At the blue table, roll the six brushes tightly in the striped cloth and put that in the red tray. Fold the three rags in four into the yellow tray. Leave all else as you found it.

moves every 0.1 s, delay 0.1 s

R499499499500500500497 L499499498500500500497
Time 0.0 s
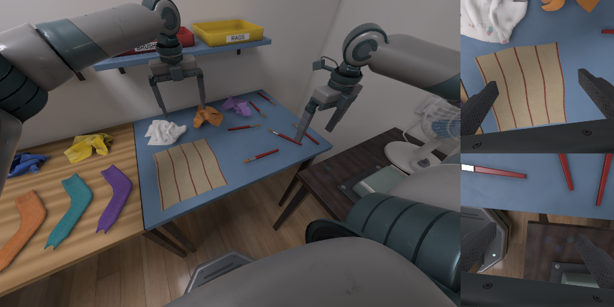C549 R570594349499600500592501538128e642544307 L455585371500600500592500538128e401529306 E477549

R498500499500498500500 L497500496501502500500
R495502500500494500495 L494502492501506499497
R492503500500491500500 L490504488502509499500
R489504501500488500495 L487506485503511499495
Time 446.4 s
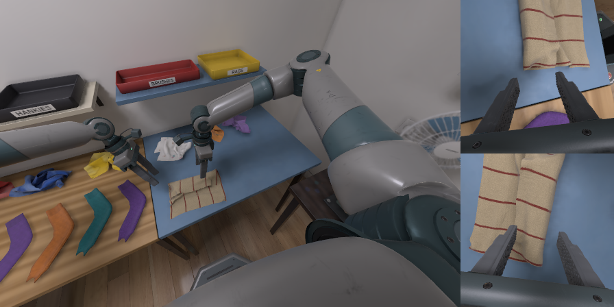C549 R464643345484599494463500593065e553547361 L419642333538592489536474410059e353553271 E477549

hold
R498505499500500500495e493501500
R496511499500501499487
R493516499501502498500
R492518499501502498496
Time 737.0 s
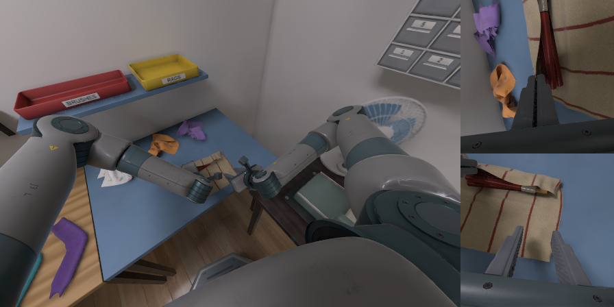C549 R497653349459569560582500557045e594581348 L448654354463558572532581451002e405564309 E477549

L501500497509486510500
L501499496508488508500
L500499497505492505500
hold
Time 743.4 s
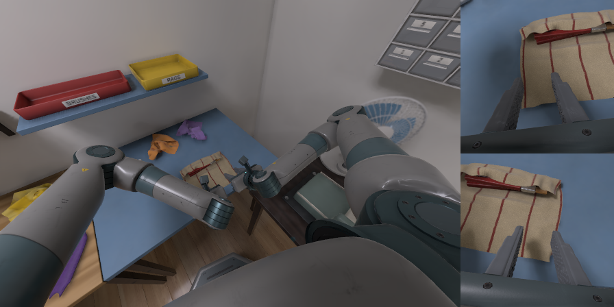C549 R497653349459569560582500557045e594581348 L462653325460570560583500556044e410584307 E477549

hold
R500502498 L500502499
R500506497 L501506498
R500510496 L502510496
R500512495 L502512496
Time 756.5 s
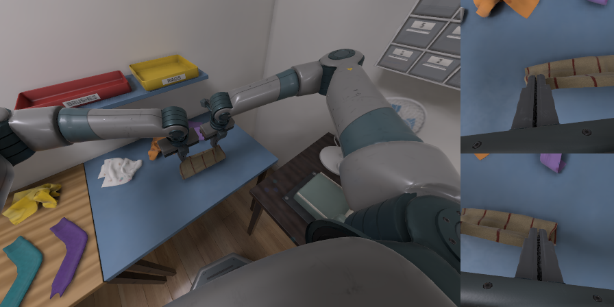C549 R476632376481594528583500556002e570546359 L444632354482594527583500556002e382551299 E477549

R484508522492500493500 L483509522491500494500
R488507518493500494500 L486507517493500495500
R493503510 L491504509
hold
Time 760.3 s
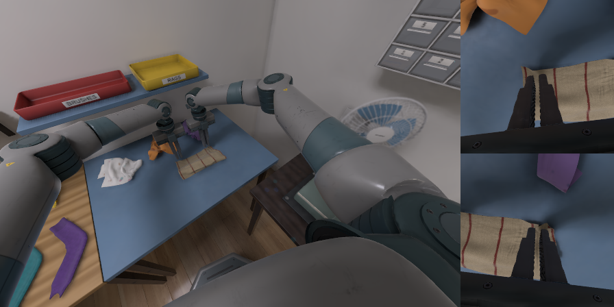C549 R464654394505600493583500556008e532561359 L432654372505600493583500556007e390570301 E477549

hold
R500499499
hold
R500499498500500500509 L500499499500500500509
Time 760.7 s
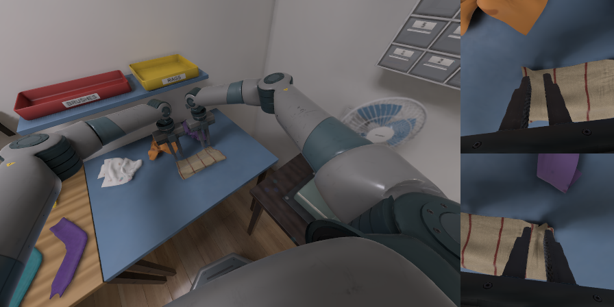C549 R464654394505600494583500556021e532561359 L431654372505600493583500556020e391570302 E477549

hold
R500499499
hold
R500499499
hold
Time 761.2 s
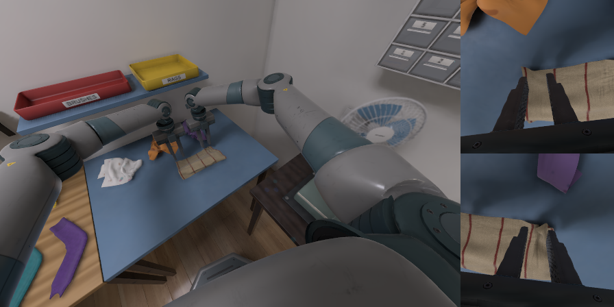C549 R464654394505600494583500556030e532561359 L431654372505600492583500556029e391570302 E477549

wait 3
R501498499 L501498498
R502498499
hold
R501499499
R500499499
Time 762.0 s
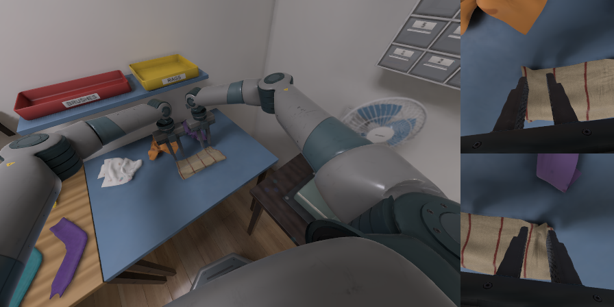C549 R464654394505600494583500556030e533561359 L432654372505600492583500556029e391570302 E477549

hold
R500498498 L500498499501500501500
R500493498503500502500 L501493499503500502500
R501487498506500504503 L501487498506500504503
R502480498508500506500 L501481497508500505500e489483497
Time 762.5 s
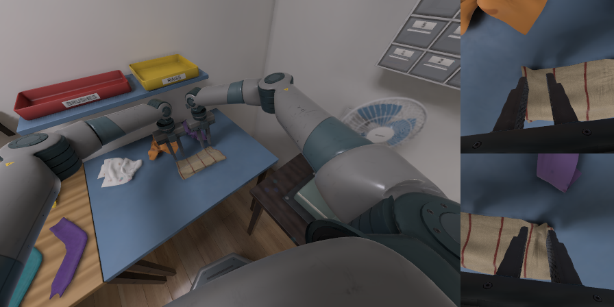C549 R464653394504600494583500556030e534560359 L432653372504600494583500556029e390569301 E477549

R502477498509500506500 L501478497509500506500
R501478498509500506500 L501478498509500506500
R500482498508500505500 L501482498508500505500
R500489498 L500489498
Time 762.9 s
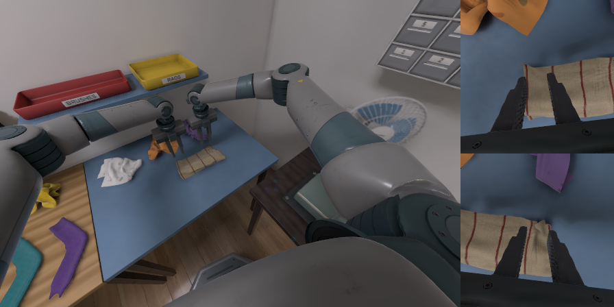C549 R465645394497600506583499556033e543554361 L432646372497600505583500556032e385562300 E477549

R500495498502500502500
R500498499
hold
hold
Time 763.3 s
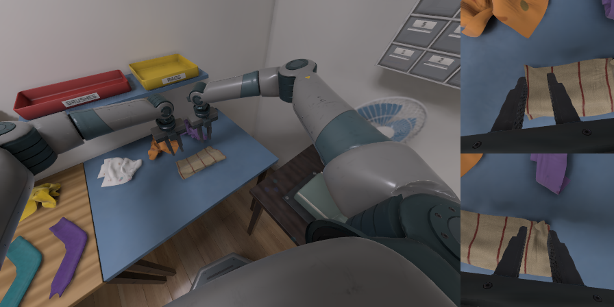C549 R465643394494599510583500556033e546552361 L432644371495599509583500556032e384560299 E477549

R504498498500498501503 L502498498499504501503
R509497498501495501504 L505498497499508501506
R513497498502493502500 L507498497498512501500
R515496498503493503500e520496500 L508498496498514501503e505502502
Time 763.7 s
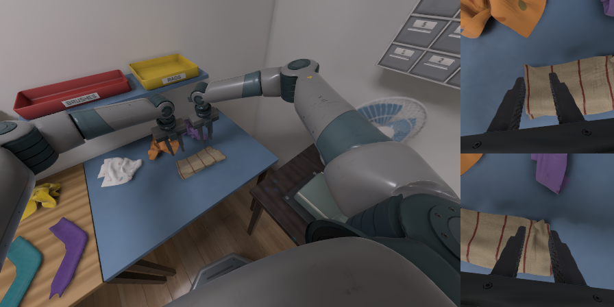C549 R466643393493599510581500558037e549552361 L433643371494600508585501552038e385560300 E477549

R517496498503492503500 L509498496497516501500e508501504
R518495498504491503504 L509498495497517501503e509500505
R519495497504490503500 L510498495497518501500e509500505
R520495498504490503503 L510497495497519501504e509500505
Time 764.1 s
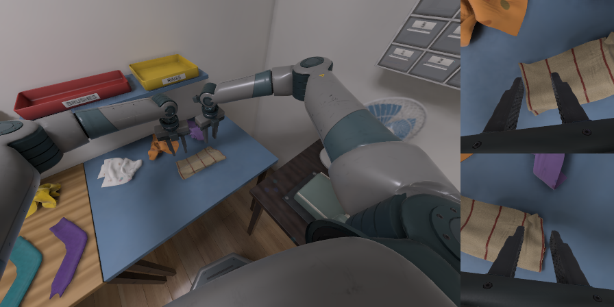C549 R472642393488598513575500566041e557551361 L436644370494600506594503535044e387560301 E477549

R521495497503490504500 L511497495497520501500e509499505
R520495497503489504503 L511497495497520501503
R520495497503488504500 L510498495497520500500
R519496497504488504503 L510498496497520500504
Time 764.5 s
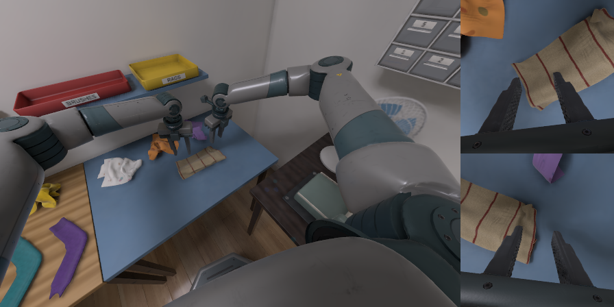C549 R479640392482597516566500575047e569550359 L440642369494600503599505511051e389559302 E477549

R519497496504488504500 L510498496497520500500
R518498495503488504504 L512499496498519500503
R517498495502487504500 L512499496499519499500
R516499495502486504507 L511500497499519499504
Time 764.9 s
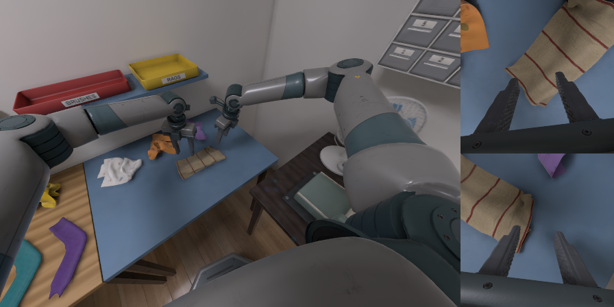C549 R486639392474595517554499584054e581551356 L444642368495600501599505486058e392559304 E477549

R516501494502485505500 L511502497499520499500
R516503493502484505507 L513504498499520499503e511503505
R517505493502482506500 L514505498499521499500e511502505
R517505492501481506507 L515506498499521499504
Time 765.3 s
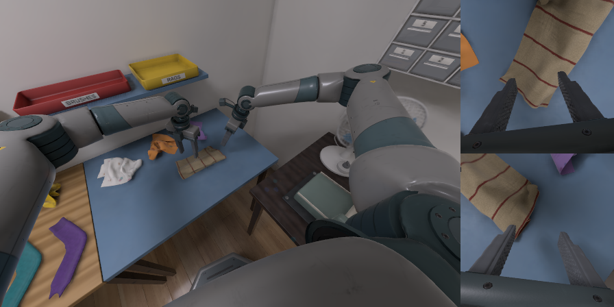C549 R492640390466593514537500593068e591553353 L448643367496600501592504462065e394560305 E477549

R517506492501481507500 L514507498500521498500
R516505492501481507507 L514507499500521498503
R515506492501481507500e516510491 L513507499500520498500
R514505492500482506505 L513506499500519499500
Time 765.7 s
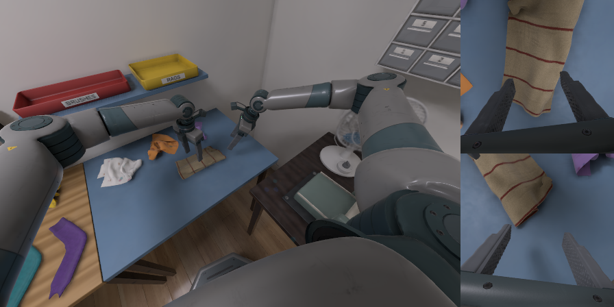C549 R498642388456590506514500599082e601557348 L453646367498600500579502438072e396561306 E477549

R513505492500484505500 L511506499500517499500
R512504493500485505503 L510506499500515499504
R510504494501488504500 L509505498499512499500
R507502495501490503500 L507503498500510499500
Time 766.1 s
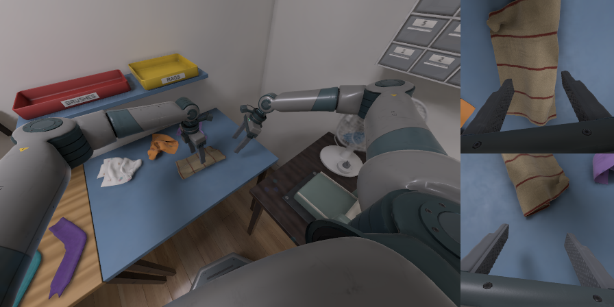C549 R503644385450586496493500600090e606560345 L457648367499600500563501422076e399563307 E477549

R504501496
R501500498500497501500 L501500499
R500499498
hold
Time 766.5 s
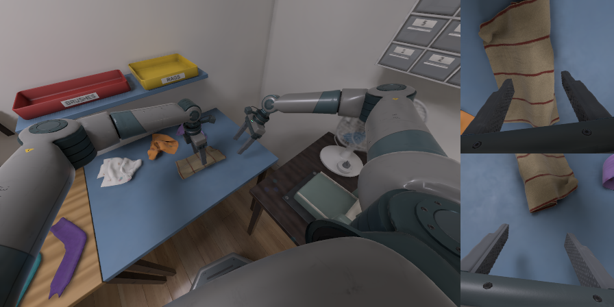C549 R505645384448585492484499599090e607562344 L459649367500600500556500417076e400564307 E477549

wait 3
R499499499
R498499499 L498499499
hold
R499499498
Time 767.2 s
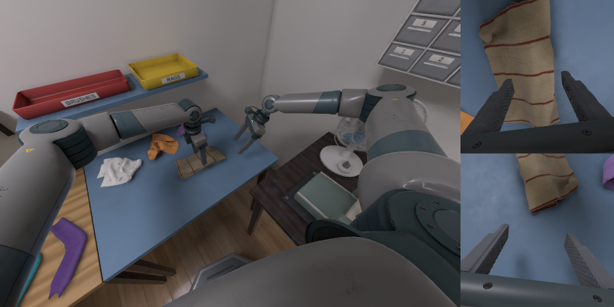C549 R505645384447585492484499599090e607562344 L459649367500600500556500417076e400565307 E477549

hold
hold
hold
L500504498
L501509499
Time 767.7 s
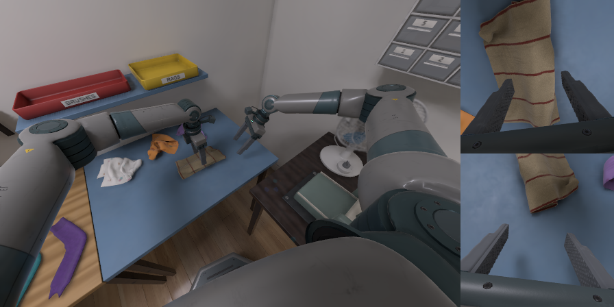C549 R505645384447585492484499599090e607562344 L459649367500600500556500417076e400565307 E477549

L501515499
L502518500500500500497e508510501
L502520499500500500497
L502520499
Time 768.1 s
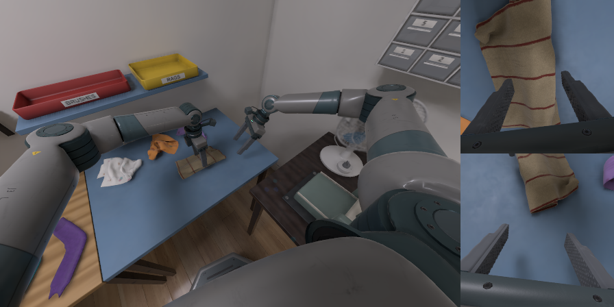C549 R505645384447585492484499599090e607562344 L460654367500600500556500417073e401568307 E477549

L501517499
L501513499
L501507499
hold
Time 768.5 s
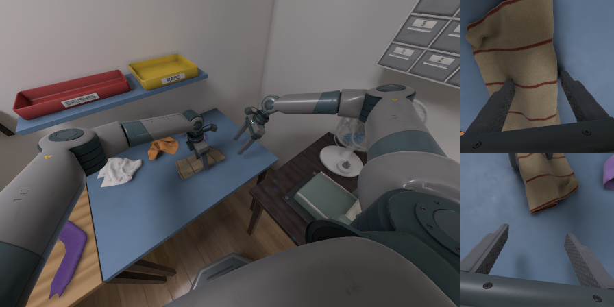C549 R505646384447585492484499599090e607562344 L460661367500600500556500417073e403571307 E477549

hold
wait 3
L499499499500500500497
L500499498
L500499498500500500496
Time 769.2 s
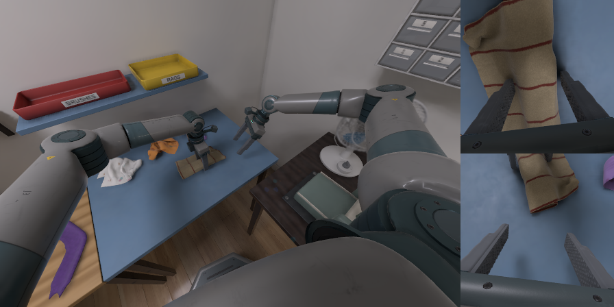C549 R505646384447585492484499599090e607562344 L460662367500600500556500417072e404572307 E477549

L500499497500500500496
L500499498500500500496
L500499497500500500496
L501499497500500500496
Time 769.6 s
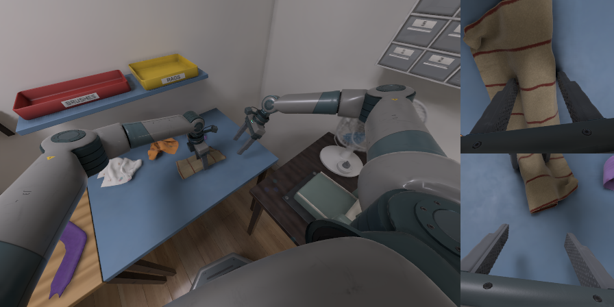C549 R505646384447585492484499599090e607562344 L461662367500600500556500417065e404572307 E477549

L501499497500500500496
L501499497500500500496
L501499497500500500496
L500499498500500500496
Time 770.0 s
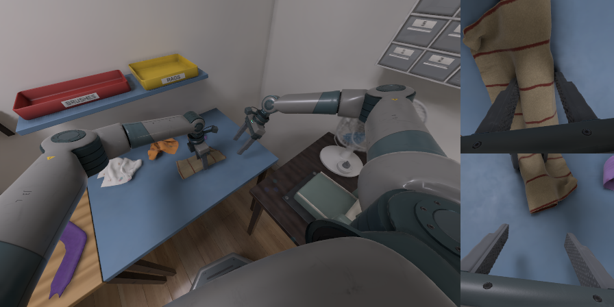C549 R505646384447585492484499599090e607562344 L461662367500600500556500417057e404572307 E477549

L500499498500500500495
hold
hold
hold
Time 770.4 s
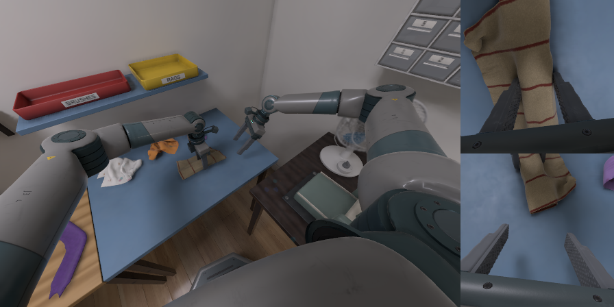C549 R505646384447585492484499599090e607562344 L461662366500600500556500417050e404572307 E477549

hold
L500499499500500500496
hold
L499499499500500500496
hold
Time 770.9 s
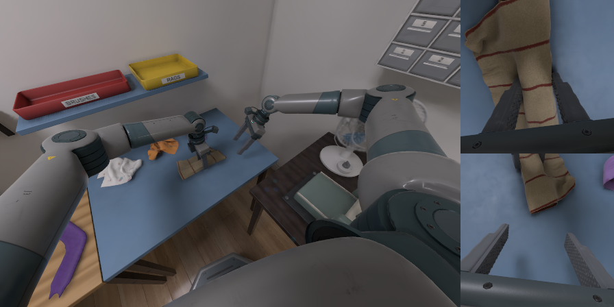C549 R505646384447585492484499599090e607562344 L461662366500600499556500417046e404572307 E477549

hold
hold
hold
hold
